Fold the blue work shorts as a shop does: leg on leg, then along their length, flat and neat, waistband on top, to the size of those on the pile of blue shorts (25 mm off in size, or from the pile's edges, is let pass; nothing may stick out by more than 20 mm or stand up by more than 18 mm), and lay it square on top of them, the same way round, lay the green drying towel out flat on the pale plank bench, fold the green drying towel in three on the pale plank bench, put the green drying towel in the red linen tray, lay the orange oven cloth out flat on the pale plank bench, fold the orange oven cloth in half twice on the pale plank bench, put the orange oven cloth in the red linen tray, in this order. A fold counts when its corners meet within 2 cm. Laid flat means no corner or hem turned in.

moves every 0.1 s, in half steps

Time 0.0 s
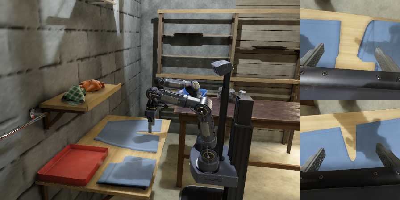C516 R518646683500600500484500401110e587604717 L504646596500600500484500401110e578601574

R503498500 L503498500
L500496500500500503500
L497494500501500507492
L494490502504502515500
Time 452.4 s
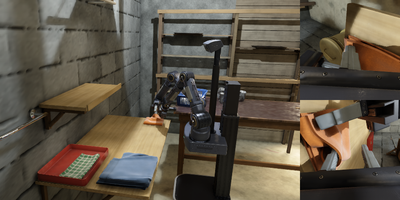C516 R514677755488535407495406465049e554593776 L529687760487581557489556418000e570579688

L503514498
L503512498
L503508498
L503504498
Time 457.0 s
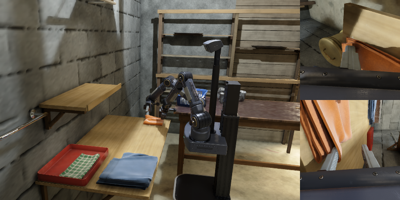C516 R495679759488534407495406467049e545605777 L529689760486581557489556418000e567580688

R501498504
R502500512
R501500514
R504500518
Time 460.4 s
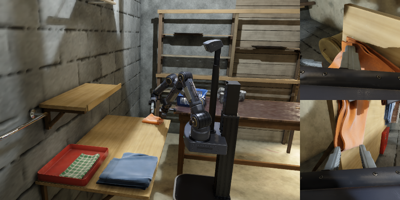C516 R507679783488553416492415448034e551601782 L529689760487581557489556418000e567580688

R502512522523506497500
R499514521527506496493
R499514518529506495500
R497512515529506495494
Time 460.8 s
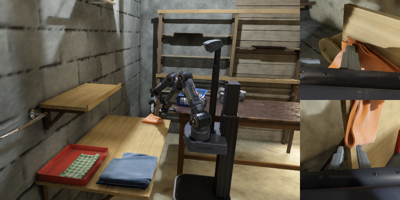C516 R507682787487568428487427433021e552597779 L529689760487581557489556418000e567580688

R497514512526506494500
R496514511527506496495
R496514508529506495500e495484461
R497512505528506493495
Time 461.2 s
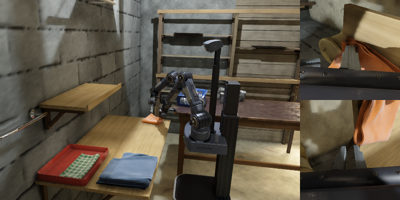C516 R505686790487581443482441421011e552593772 L529689760487581557489556418000e567580688

R497514502527506492500
R497514502528506493497
R497514502528506493500
R496512501528506493494
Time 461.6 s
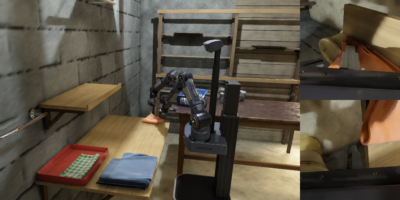C516 R505689791489591460475459412000e551591764 L529689760487581557489556418000e567580688

R496512498525506493500
R498510497522506495500
R499508496516504495500
R499504496512502496500
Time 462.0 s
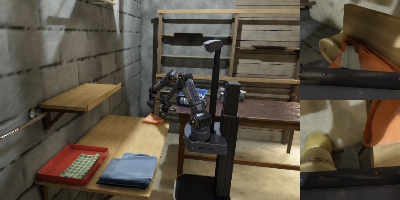C516 R504691790492596473471472409000e550589757 L529689760487581557489556418000e567580688

hold
R500498497503500500500
hold
R502498499
hold
R502500496
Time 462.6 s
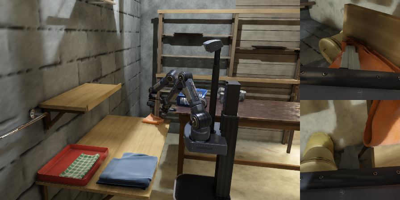C516 R504691790492597475471474408000e549589755 L529689760487581557489556418000e567580688

R503500490
R503500488
R503500485
R502500480
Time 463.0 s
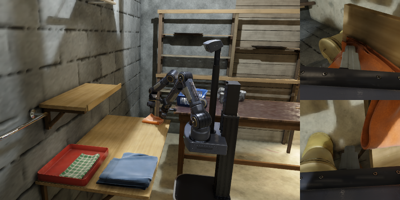C516 R504692788492597475471474408000e550589754 L529689760487581557489556418000e567580688

R500500477e496500482
R498498478
R498498478500498500500
R495498481500496500500
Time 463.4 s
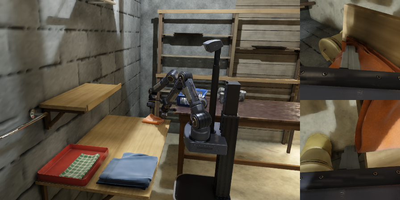C516 R503692784492596475472474408000e550588751 L529689760487581557489556418000e567580688

R492498481500494500500
R491498482500494500500
R488498482500494500500
R488498482500494500500
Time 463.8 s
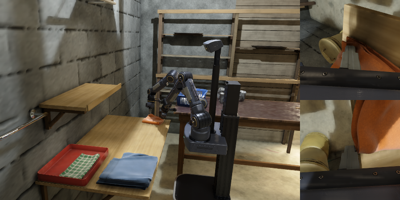C516 R501692781493596475475474407000e549589750 L529689760487581557489556418000e567580688

R489498480500494500500
R492498481500494500500
R492498481500494500500
R491498482500494500500
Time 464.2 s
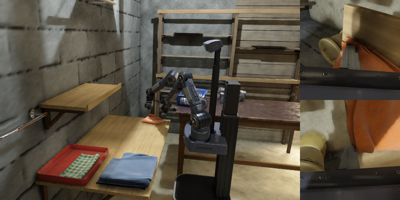C516 R499692777495596474479474406000e548589748 L529689760487581557489556418000e567580688

R491498482501494502500
R493498482501494502500
R495498484
R496498485500496500500
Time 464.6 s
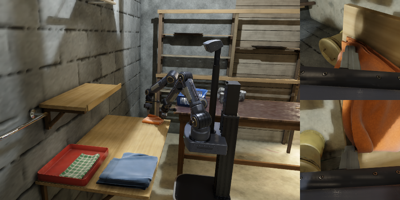C516 R497692774495597475483474405000e548589747 L529689760487581557489556418000e567580688

R497498490
hold
hold
hold
L503492498
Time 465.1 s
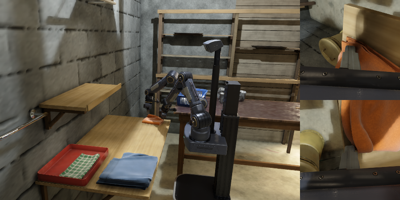C516 R497692773495597474484474405000e548589746 L529689760487581557489556418000e567580688

L502482496
L501470492
L497460487
L493454478
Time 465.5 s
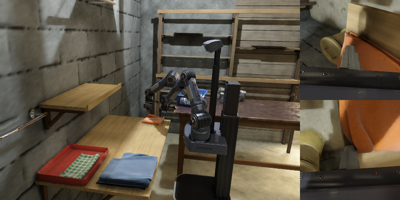C516 R497692773495597474484474405000e548589746 L529683758487581557489556418000e572578687

L490456472
L487464467498500501500
L484470467496502501500
L480478465487508503500
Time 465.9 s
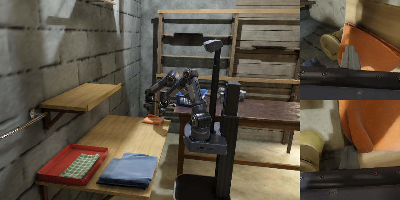C516 R497692773495597474484474405000e548589746 L525676752487582555487554417000e575574682

L475482466479516506500
L471488464475518507500e520510525
L467492465475516504500e510514525
L468494469480514503500e499514521
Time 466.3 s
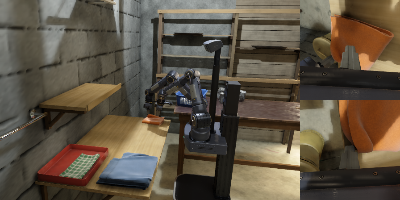C516 R497692773495597474484474405000e548589746 L520674746490589544477541412000e579575685

L476498476485510504500
L486498486492506503500
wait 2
L502498499500500500500
hold
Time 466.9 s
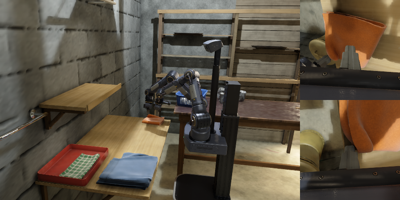C516 R497692773495597474484474405000e548589746 L517674743490592538471534410000e579576687

hold
L499500498
L494500499
L488500502502500499500
L482500504503500498500
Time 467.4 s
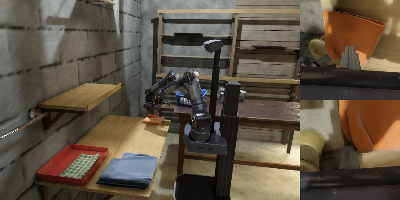C516 R497692773495597474484474405000e548589746 L515674743490592538471534411000e578577687

L480500503503498498500
L478502505504498499500
L478504505506500498500
L478504505
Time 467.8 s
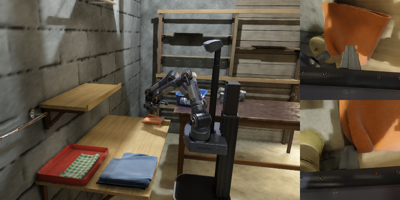C516 R497692773495597474484474405000e548589746 L511674744491591540473537411000e573578688

L480504503503500498500
L480506503503498498500
L480508503506498498500
L480508503
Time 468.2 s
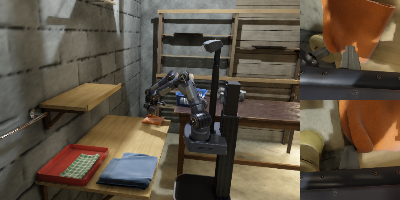C516 R497692773495597474484474405000e548589746 L506676745493590543474540412000e568580688

L480508503504500499500
L482508504505500496500
L483510501505498496500
L484510502504498499500
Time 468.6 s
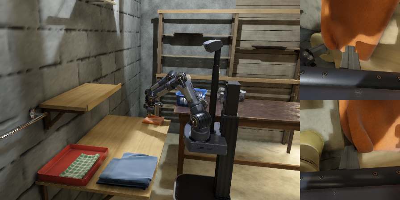C516 R497692773495597474484474405000e548589746 L502678746495589546475543413000e563582688

L484510502504500499500
L484510502
L483514501502500499500
L486516501
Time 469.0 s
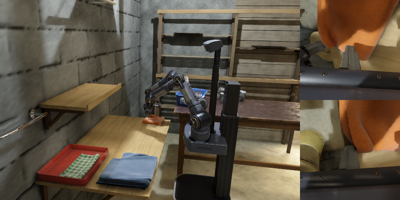C516 R497692773495597474484474405000e548589746 L498681747495588547476545414000e559585689

L486518501e484518512
L488518502
L492516496
L493514491
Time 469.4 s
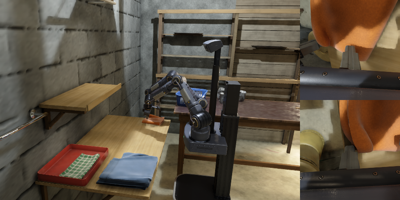C516 R497692773495597474484474405000e548589746 L496684748495588547476545414000e556588690

L493514482
L494514479
L494512479
L494512479
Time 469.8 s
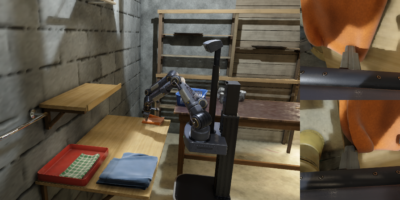C516 R497692773495597474484474405000e548589746 L494688745495588548476545414000e553589689

L495508478
L495502478
L496500475
L496500475
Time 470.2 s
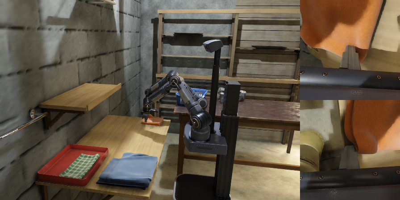C516 R497692773495597474484474405000e548589746 L493689740495588548476545414000e551588687

L497500477
L495500478
L496500482
L500500487
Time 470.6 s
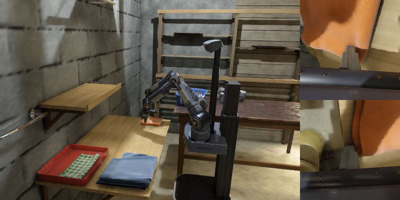C516 R497692773495597474484474405000e548589746 L492689736495588548476545414000e550587684

hold
L502498496
hold
hold
L501500494
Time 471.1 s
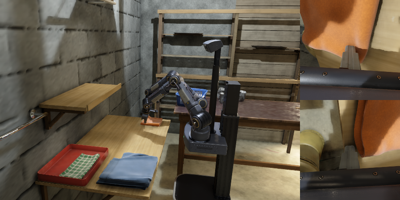C516 R497692773495597474484474405000e548589746 L492689735495588548476545414000e550587684

L498500488
L497500480
L497500474e497498492
L496498473e497498492
